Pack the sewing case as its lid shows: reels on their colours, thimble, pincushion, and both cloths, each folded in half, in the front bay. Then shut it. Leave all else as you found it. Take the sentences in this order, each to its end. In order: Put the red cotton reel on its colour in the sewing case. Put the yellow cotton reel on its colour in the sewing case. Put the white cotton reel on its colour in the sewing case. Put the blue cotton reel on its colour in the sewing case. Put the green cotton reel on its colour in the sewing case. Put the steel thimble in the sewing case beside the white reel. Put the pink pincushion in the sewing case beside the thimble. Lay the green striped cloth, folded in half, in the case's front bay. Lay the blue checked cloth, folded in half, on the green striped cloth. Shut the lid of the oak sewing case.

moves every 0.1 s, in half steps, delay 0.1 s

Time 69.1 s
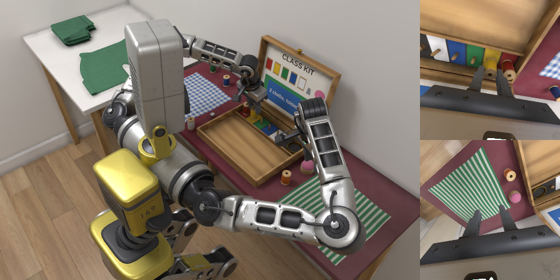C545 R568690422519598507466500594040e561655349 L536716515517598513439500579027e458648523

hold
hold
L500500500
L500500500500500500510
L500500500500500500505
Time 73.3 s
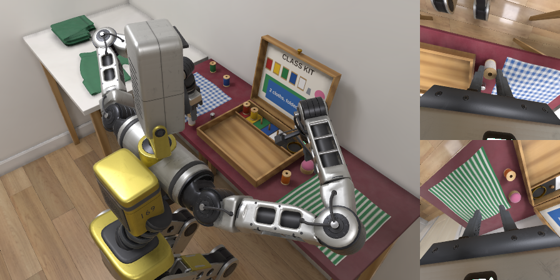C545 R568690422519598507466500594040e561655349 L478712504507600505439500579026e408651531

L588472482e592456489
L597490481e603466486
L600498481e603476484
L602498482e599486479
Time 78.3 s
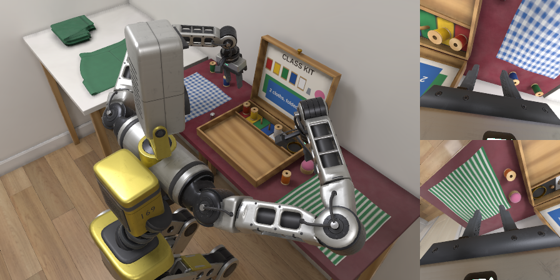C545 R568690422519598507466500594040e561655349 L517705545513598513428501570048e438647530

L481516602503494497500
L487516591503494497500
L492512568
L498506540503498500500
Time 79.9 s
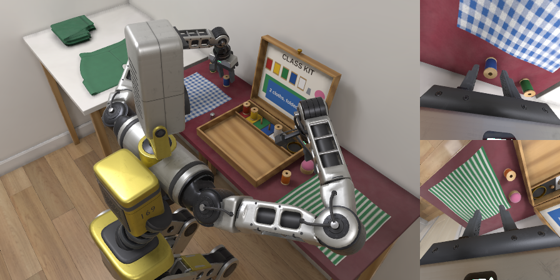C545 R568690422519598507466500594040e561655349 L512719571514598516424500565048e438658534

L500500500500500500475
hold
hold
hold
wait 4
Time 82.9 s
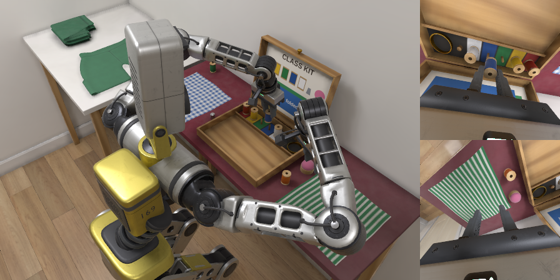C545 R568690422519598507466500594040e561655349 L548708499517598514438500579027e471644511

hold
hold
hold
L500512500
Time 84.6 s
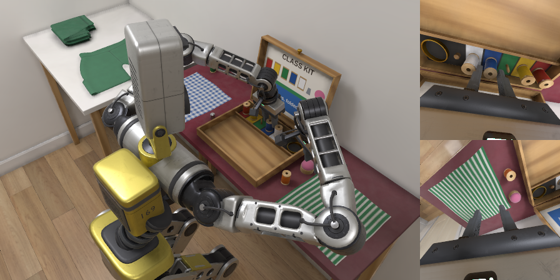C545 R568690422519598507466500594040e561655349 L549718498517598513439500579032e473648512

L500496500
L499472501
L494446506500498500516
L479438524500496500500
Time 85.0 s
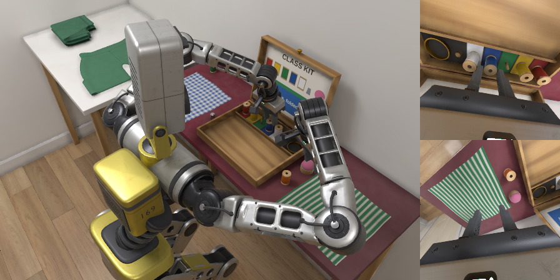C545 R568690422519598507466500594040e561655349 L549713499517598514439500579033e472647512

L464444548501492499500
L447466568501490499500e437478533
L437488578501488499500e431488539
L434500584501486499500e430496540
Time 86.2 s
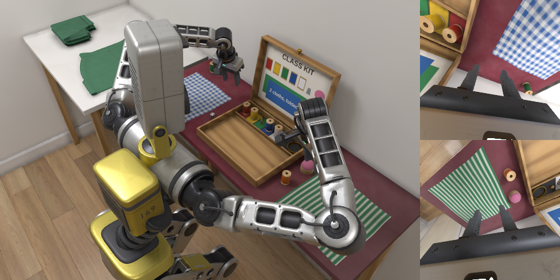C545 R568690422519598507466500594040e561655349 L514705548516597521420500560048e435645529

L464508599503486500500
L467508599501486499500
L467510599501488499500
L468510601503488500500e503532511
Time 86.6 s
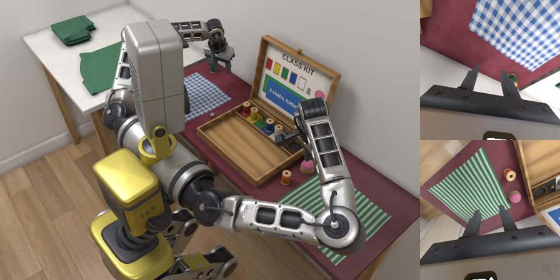C545 R568690422519598507466500594040e561655348 L506707569514596523414500552048e430650532

L470508599504486499500e510530510
L471508595504486499500e518524507
L474508587501488499500e525522503
L481506565501492499500e527516501
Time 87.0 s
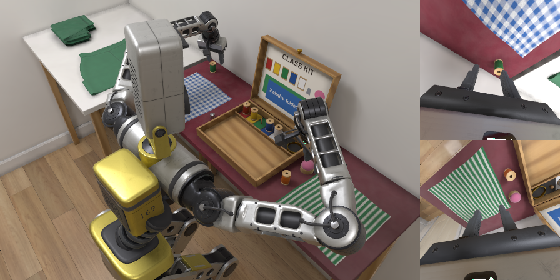C545 R568690422519598507466500594040e561655349 L499709590513596526410500543048e433656534

L488504541503494500500
L496500518
hold
hold
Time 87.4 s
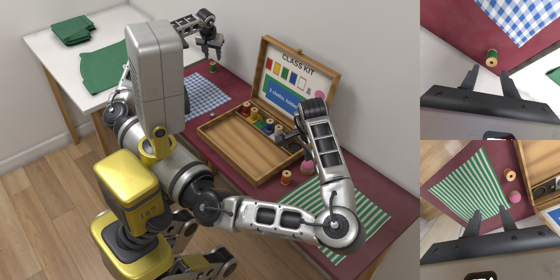C545 R568690422519598507466500594040e561655349 L497709598512596527408500540048e437659535

hold
hold
L499520501
L500540503
L500550503
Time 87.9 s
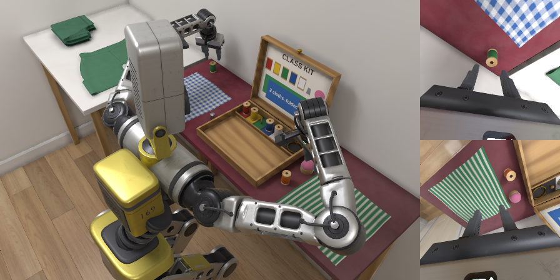C545 R568690422519598507466500594040e561655349 L497711598512595527408500540048e437660535

L501542499
L501524499
L500508500
hold
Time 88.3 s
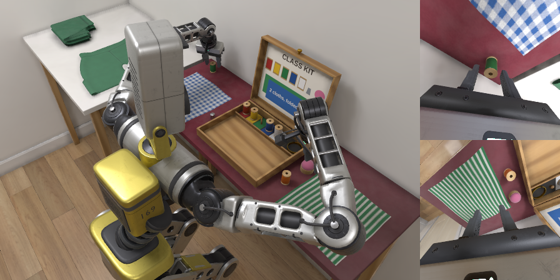C545 R568690422519598507466500594040e561655349 L497719598512595527408500540048e437663536

L500498500500500500475
hold
hold
hold
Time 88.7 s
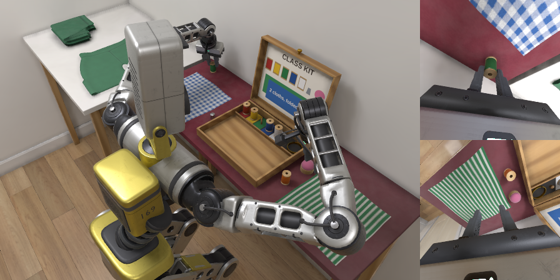C545 R568690422519598507466500594040e561655349 L497719598512595527408500540026e436663536

L500500500
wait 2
L500472497
L503444489500502500500
L514436460500506500500
L523448430500510500500
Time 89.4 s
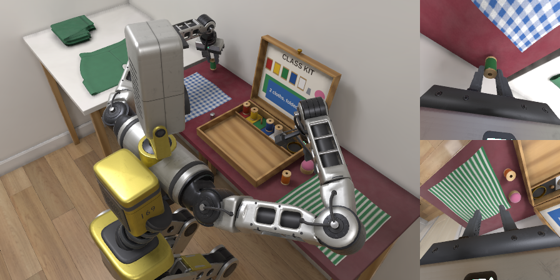C545 R568690422519598507466500594040e561655349 L497713597512595527408500540026e436661535

L528466412500512500500
L530482401499514501500
L533490398499516501500e486474492
L533490398499516499500e491474492
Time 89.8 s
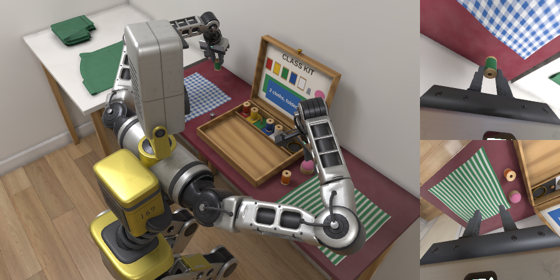C545 R568690422519598507466500594040e561655349 L503705580514595527412500548026e430654534

L533488398499514499500
L533490398497514500500
L537490399499516501500
L542492401499516501500
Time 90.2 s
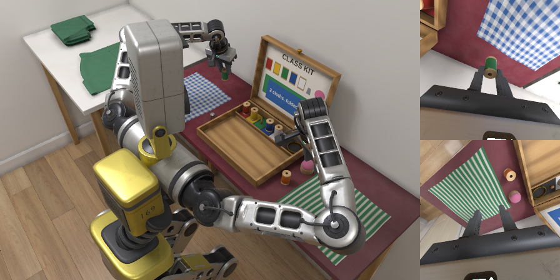C545 R568690422519598507466500594040e561655349 L510703557517595525418500558026e430649532

L547492403500514500500e538476484
L551494405499514499500e547478481
L557496408499516499500e555482478
L561500412500516500500e563486475
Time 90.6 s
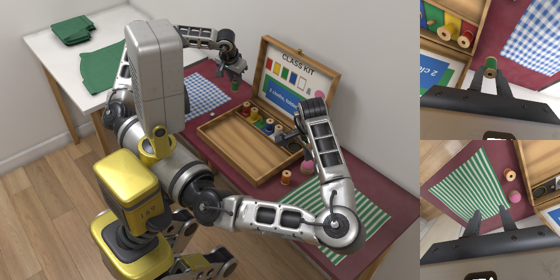C545 R568690422519598507466500594040e561655349 L521701536520595522425500566026e438645529

L566498413500516500500e568488471
L566500416499516499500e568494468
L562508420499514499500e565500468
L555518430500512500500e561504470
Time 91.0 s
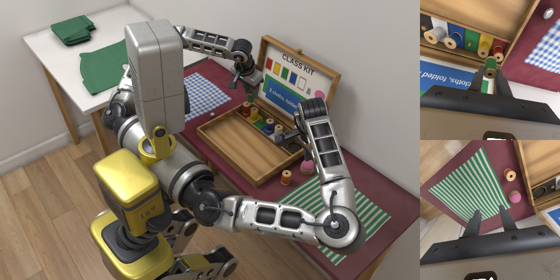C545 R568690422519598507466500594040e561655349 L534701517522595520434500575026e452642522

L538532453500508500500
L517540477
L506528494
L501510499
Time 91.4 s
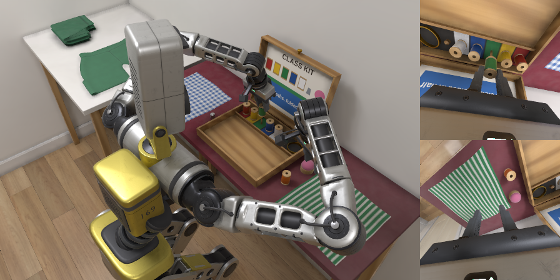C545 R568690422519598507466500594040e561655349 L543707506523596518438500579026e462644518

hold
hold
hold
L499510501
L499522501
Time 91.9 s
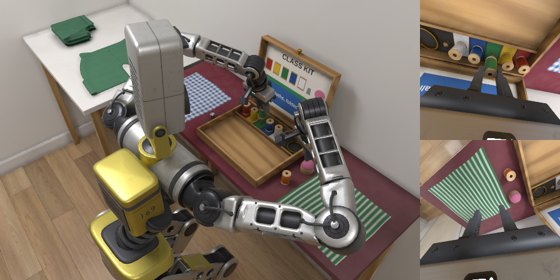C545 R568690422519598507466500594040e561655349 L543708506523596518438500579026e462645518

L500530500
L500530500
L499530499
L500526500
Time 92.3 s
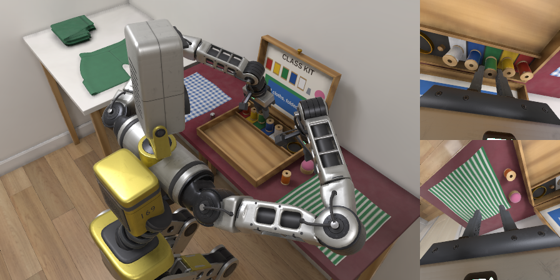C545 R568690422519598507466500594040e561655349 L543715506523596518438500579026e463647519

L500514500
hold
L500500500
hold
L500500500500500500510
L500500500500502500506
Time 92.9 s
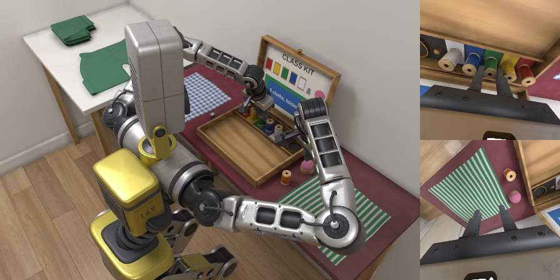C545 R568690422519598507466500594040e561655349 L543717506523596518438500579026e464648520

hold
hold
L500496500
L500474500500498500500
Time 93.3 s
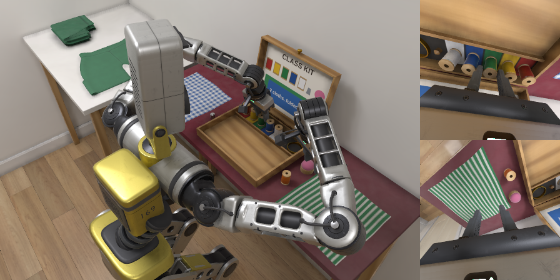C545 R568690422519598507466500594040e561655349 L543717506523596518439500579032e464649520

L496448501500496500508
L482442504497486500500
L466452509496476501500e470470499
L456476513494470503500e469476503
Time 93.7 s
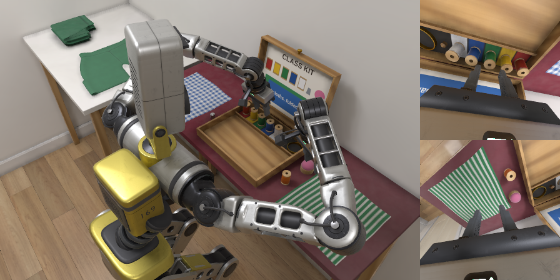C545 R568690422519598507466500594040e561655349 L541709507523596518435501576040e461645519

L453496513494466503500
L453506513493464501500
L452508512493466501500
L452508512493466504500
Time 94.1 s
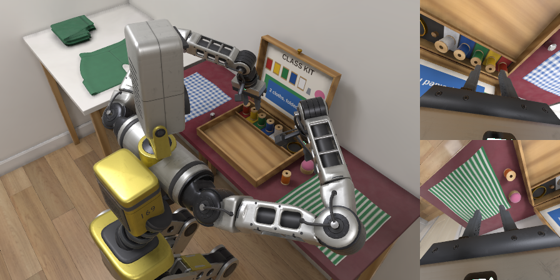C545 R568690422519598507466500594040e561655349 L531706509517597519419503558040e454641521

L453510513493466504500
L455510512493466501500
L452508512493466501500
L452508512494466503500e469492506
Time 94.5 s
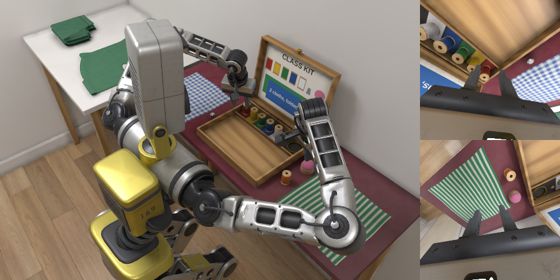C545 R568690422519598507466500594040e561655349 L521708512511598517406504535040e448641524

L453508510494466503500
L453510510494466503500
L453510513494466503500
L453508513493466501500
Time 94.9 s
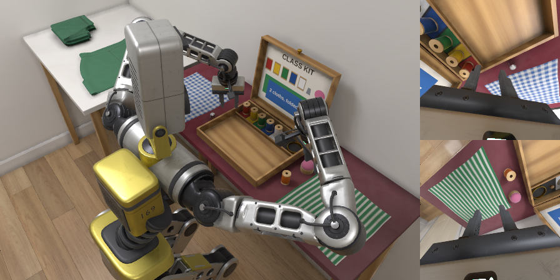C545 R568690422519598507466500594040e561655349 L511710514505599515401503510040e440640525

L453508510492468503500
L455508509493468504500
L459508510494468503500
L468506507496476501500
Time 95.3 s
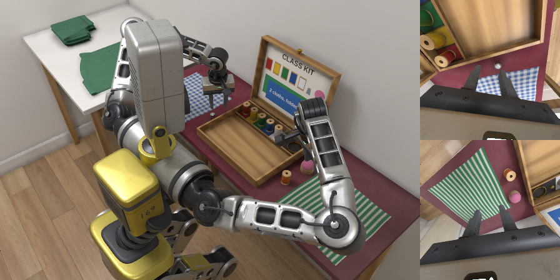C545 R568690422519598507466500594040e561655349 L501712517500600510401501484040e432642528

R500500500 L479506504499484501500
L490502502499492501500
hold
hold
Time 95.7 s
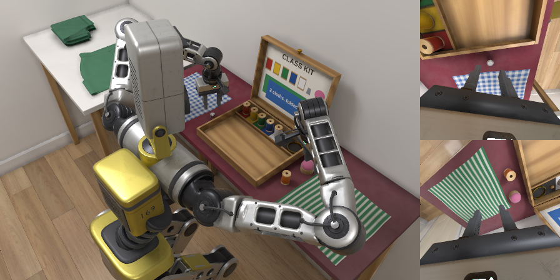C545 R568690422519598507466500594040e561655349 L496713518498600508404500471040e428643529

hold
hold
L501518501
L501536504e507524513
L500542503e506528514
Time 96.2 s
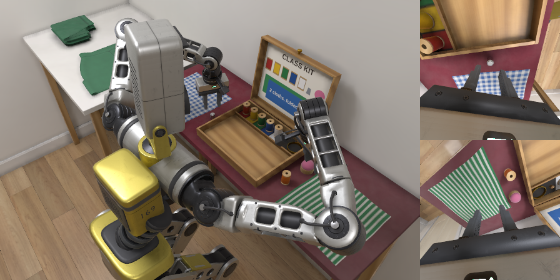C545 R568690422519598507466500594040e561655349 L496714518498600507404500471040e428643529

L501540501
L500536500
L500532500
L500520500
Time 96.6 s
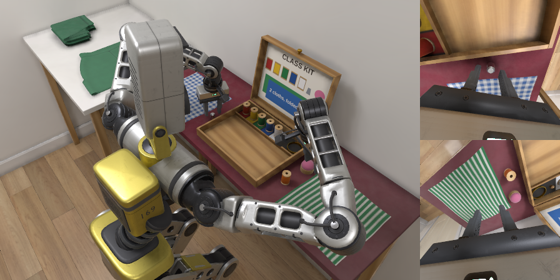C545 R568690422519598507466500594040e561655349 L496723518498600507404500471040e430648531

hold
hold
L500498500500500500472
hold
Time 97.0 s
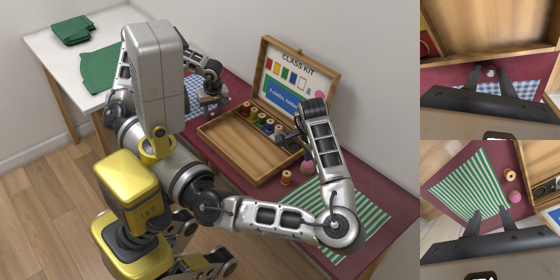C545 R568690422519598507466500594040e561655349 L496725518498600507404500471040e431649532

L500500500
hold
hold
hold
L501470499
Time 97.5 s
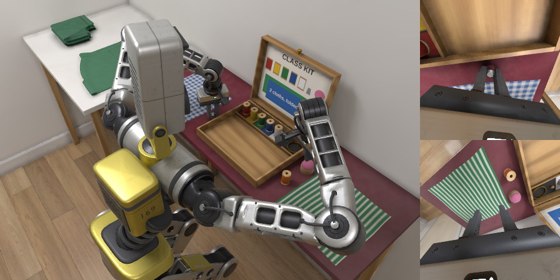C545 R568690422519598507466500594040e561655349 L496725518498600507404500471018e431649532

L511442494
L538436478
L568448463e566466473
L587464451e587470465
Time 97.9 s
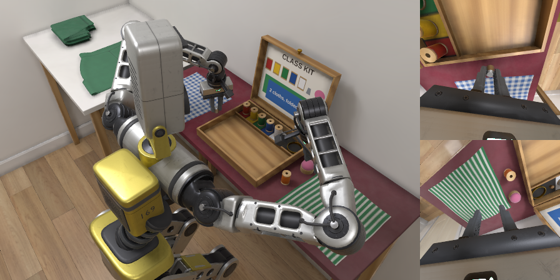C545 R568690422519598507466500594040e561655349 L499716516498600507404500471018e432645530

L594478447
L594486447
L594486447
L596486445
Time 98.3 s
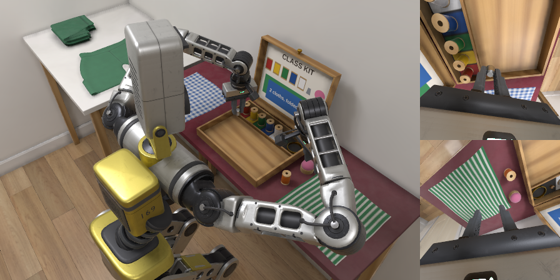C545 R568690422519598507466500594040e561655349 L522710504497600507404499471018e453641522

L596486445e587506440
L596486445
L594488447
L593498448
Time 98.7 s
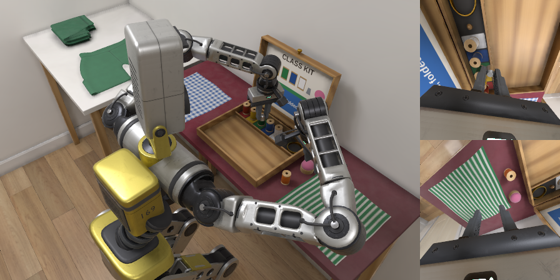C545 R568690422519598507466500594040e561655349 L543706492497600507404499471018e473643509

L590508451
L568528463
L542546477
L523554491
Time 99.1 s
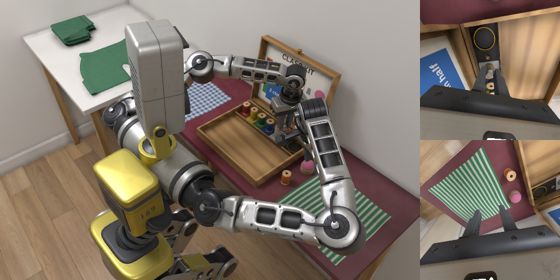C545 R568690422519598507466500594040e561655349 L558709483497600507404499471018e489653492

L511550497
L503530500
hold
L499500501
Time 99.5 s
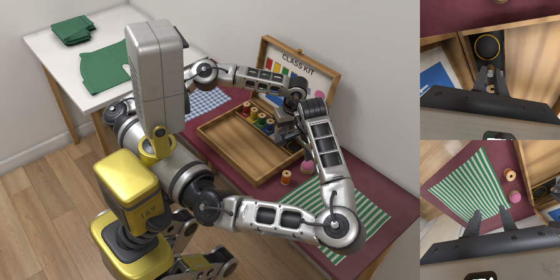C545 R568690422519598507466500594040e561655349 L561719482498600507404500471018e492659491

hold
L501500501
hold
hold
hold
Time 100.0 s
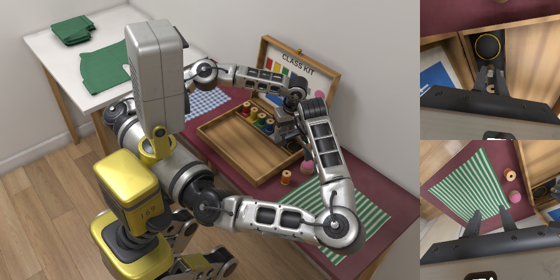C545 R568690422519598507466500594040e561655349 L561718482498600507404500471018e492659491

L499510501
L497520503
L499524504
L499520501
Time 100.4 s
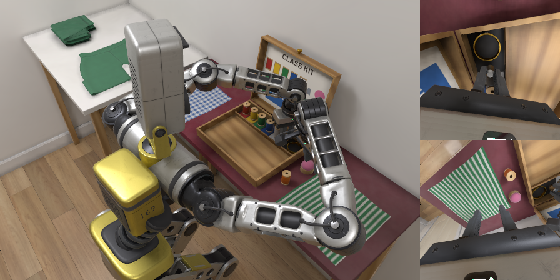C545 R568690422519598507466500594040e561655349 L561721482498600508404500471018e492659491

L500514500
hold
L501500499
hold
hold
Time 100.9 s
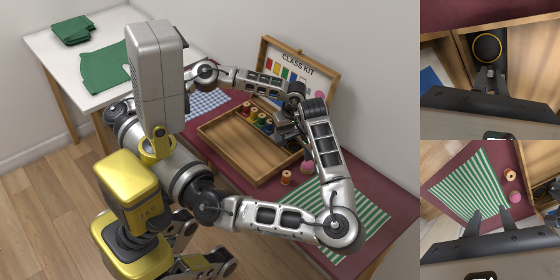C545 R568690422519598507466500594040e561655349 L561724482498600508404500471018e492661492

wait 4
L500500497500500500510
L500500497500500500506
L501500499
hold
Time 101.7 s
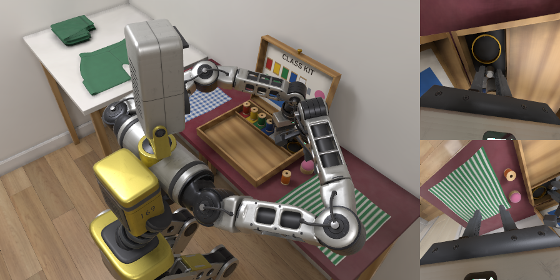C545 R568690422519598507466500594040e561655349 L561724482498600508404500471024e492661492

L500484500
L500458500
R502508510500506500524 L494430506500502500516
R507522527500516500500 L486412511500506500500
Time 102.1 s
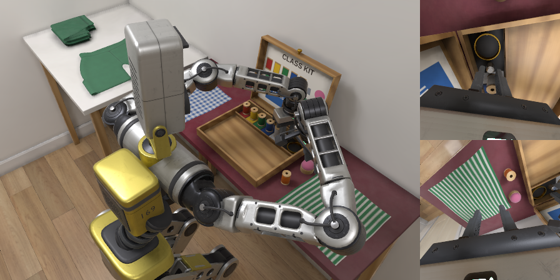C545 R568690422519598507466500594040e561655349 L561717482498600508404500471024e492659491

R512534545499526501500 L465418524501512499500e465440527
R513542555499532501500 L437444542503520500500e438436560
R513546561501536501500 L417468556503524500500e423444578
R515546562501536501500 L413480560503528500500
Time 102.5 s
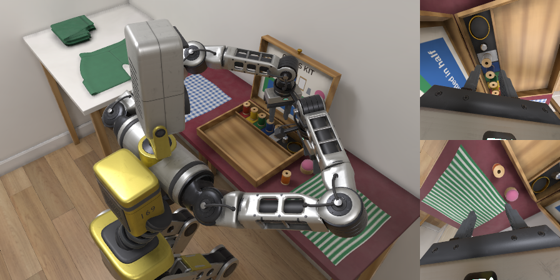C545 R571698432519598502486501599064e564652358 L551702489499600509402501482040e483647498

R516546561501536501500e511488569 L410484560504530501500
R516546561501536501500 L410486560504530501500
R513542555501532501500 L411486562503528500500
R510536544500526500500 L411484562503528500500
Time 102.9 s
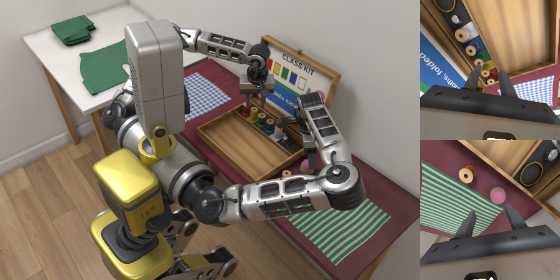C545 R574708445517598497514501599064e567650373 L532699502502599512400502504040e464640514

R507522530500516500500 L410484560504530501500e401496546
R503508514 L411484559506530500500e400502539
R500502503501502499500 L413486560504528501500e398510535
L411486562504528501500e398518529
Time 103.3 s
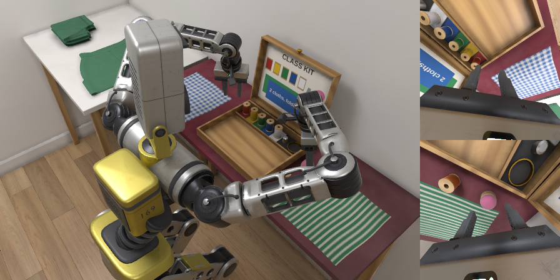C545 R575712450516599495524501597064e568651381 L512695514506599515404502526040e442639524

L410484560504528501500e396526524
L411484559504528501500e400532516
L417486556504528501500e407534509
L425488550503524500500
